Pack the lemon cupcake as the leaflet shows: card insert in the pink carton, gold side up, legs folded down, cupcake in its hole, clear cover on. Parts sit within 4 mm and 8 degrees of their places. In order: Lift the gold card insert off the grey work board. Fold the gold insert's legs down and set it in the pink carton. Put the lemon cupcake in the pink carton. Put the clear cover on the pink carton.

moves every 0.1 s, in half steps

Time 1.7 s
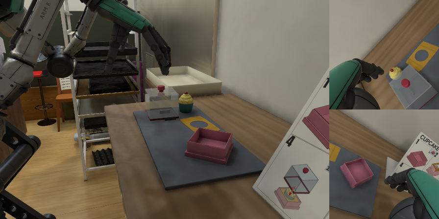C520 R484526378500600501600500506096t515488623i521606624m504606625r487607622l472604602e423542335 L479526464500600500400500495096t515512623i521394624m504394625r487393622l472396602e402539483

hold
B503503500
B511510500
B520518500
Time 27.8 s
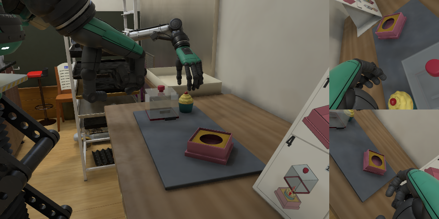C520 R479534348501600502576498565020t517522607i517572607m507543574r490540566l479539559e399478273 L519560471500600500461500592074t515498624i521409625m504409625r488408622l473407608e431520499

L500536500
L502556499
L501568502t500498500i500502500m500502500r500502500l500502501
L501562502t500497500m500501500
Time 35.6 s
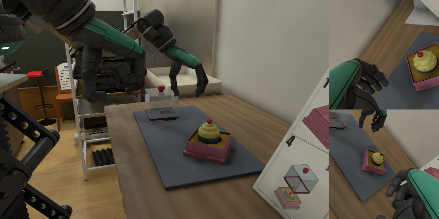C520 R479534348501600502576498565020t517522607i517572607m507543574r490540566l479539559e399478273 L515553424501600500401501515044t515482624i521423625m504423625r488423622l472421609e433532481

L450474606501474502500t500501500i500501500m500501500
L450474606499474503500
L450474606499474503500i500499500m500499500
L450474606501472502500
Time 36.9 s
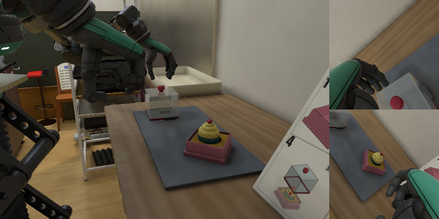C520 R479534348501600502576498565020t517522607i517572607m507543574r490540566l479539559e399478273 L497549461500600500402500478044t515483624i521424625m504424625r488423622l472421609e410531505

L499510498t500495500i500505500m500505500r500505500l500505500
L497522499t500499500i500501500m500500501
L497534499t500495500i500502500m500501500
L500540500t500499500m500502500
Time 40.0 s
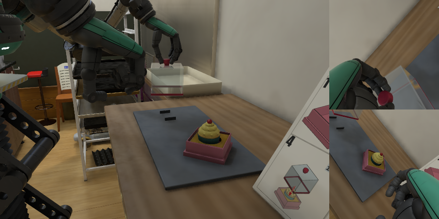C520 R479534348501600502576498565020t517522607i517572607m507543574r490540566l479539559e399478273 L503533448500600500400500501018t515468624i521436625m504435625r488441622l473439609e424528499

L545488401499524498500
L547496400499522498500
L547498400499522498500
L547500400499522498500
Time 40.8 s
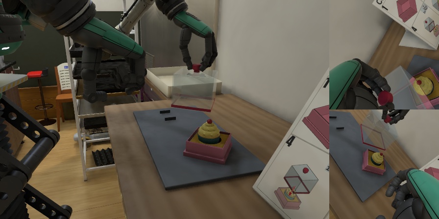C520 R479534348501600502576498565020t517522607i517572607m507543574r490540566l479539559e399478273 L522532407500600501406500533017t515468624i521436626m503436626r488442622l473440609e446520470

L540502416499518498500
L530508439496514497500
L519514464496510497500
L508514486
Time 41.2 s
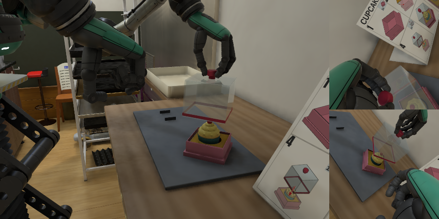C520 R479534348501600502576498565020t517522607i517572607m507543574r490540566l479539559e399478273 L528533394500600500410500543017t515468624i521436626m503436626r488442622l473440609e450516460

L501506497499502498500
hold
hold
L498516501498500497500
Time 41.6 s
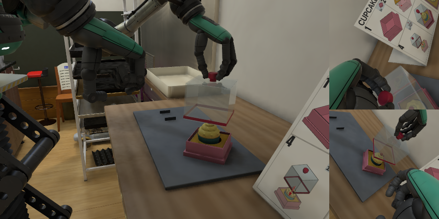C520 R479534348501600502576498565020t517522607i517572607m507543574r490540566l479539559e399478273 L528534394501600499410501544017t515468624i521436626m503436626r488442622l473440609e449516460

L498534501499502494500e488518516
L497554502t500486496i500510497m501507497
L497558502498502497500
L498552501
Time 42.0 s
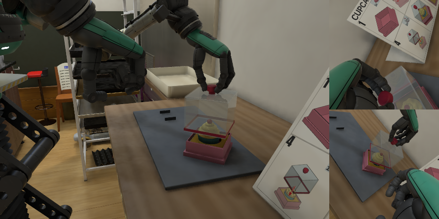C520 R479534348501600502576498565020t517522607i517572607m507543574r490540566l479539559e399478273 L528544394504600498411504545017t514469624i521437626m504436626r488442622l473440609e447521462

L500536500
L500524500
L500520500
L500524500
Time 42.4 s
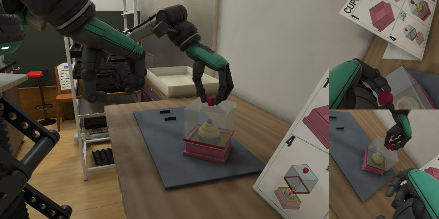C520 R479534348501600502576498565020t517522607i517572607m507543574r490540566l479539559e399478273 L528550394504600498411505546017t514469624i521437626m504436626r488442622l473440609e445524462

L498528501
L498530501
L501526502
L500518500
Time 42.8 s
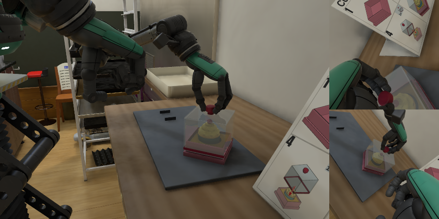C520 R479534348501600502576498565020t517522607i517572607m507543574r490540566l479539559e399478273 L528556394504600498411505546017t514469624i521437626m504436626r488442622l473440609e443526462

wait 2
Lt500489497i499507498m500505498
Lt500496499i500502499m500502499
Lt500501500i500499500m500499500r500499500l500499500
Lt500502500i500499500r500498500l500498500
Lt500502500i500499500m500498500r500497500l500497500
Lt500502500i500498500m500498500r500497500l500497500
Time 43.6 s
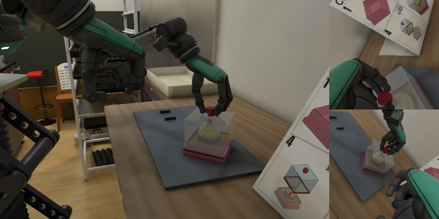C520 R479534348501600502576498565020t517522607i517572607m507543574r490540566l479539559e399478273 L528557394504600498411505546022t514471624i521435626m504434626r488440622l473438609e443526462

Lt500505500i500494500m500495500r500493500l500493500
Lr500490500l500490500
Li500497500m500498500
Lt501502501
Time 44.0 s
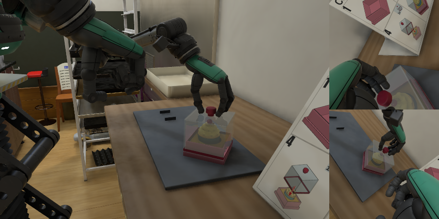C520 R479534348501600502576498565020t517522607i517572607m507543574r490540566l479539559e399478273 L528557394504600498411505546031t514475624i521429626m504429626r488430622l473429609e443526462

L500496500t501503501i500499500m500499500r500497500l500497500
L500484500t501508500i500493499m500493499r500493500l500493500
L498468501i500494500l500493500
L493446504
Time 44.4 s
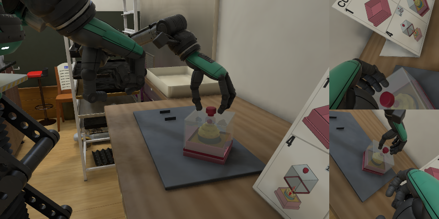C520 R479534348501600502576498565020t517522607i517572607m507543574r490540566l479539559e399478273 L528554394504600498411505546043t515482624i521424625m504424625r488424622l473422609e444525462

L486430508
L475422512
L466428517
L468444516e504488523
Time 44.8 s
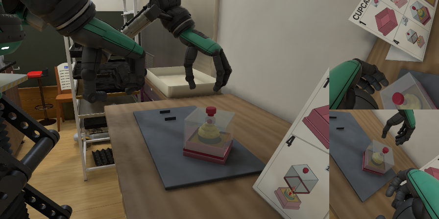C520 R479534348501600502576498565020t517522607i517572607m507543574r490540566l479539559e399478273 L523539396505600498411505546046t515484624i521423626m504422625r488423622l473420609e445523466

L476462514e507482524
L488480507e507484517
hold
hold
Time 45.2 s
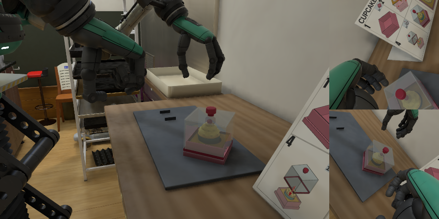C520 R479534348501600502576498565020t517522607i517572607m507543574r490540566l479539559e399478273 L520534398504600498411505546046t515484624i521423626m504422625r488423622l473420609e446521469

hold
hold
hold
hold
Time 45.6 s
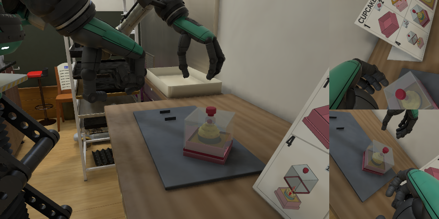C520 R479534348501600502576498565020t517522607i517572607m507543574r490540566l479539559e399478273 L520534398504600498411505546046t515484624i521423626m504422625r488423622l473420609e446520469

hold
hold
hold
hold
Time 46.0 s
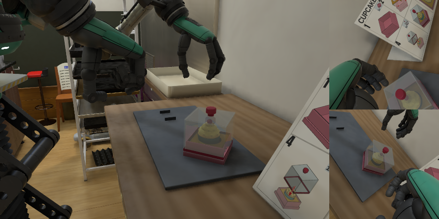C520 R479534348501600502576498565020t517522607i517572607m507543574r490540566l479539559e399478273 L520534398504600498411505546046t515484624i521423626m504422625r488423622l473420609e446520469

done
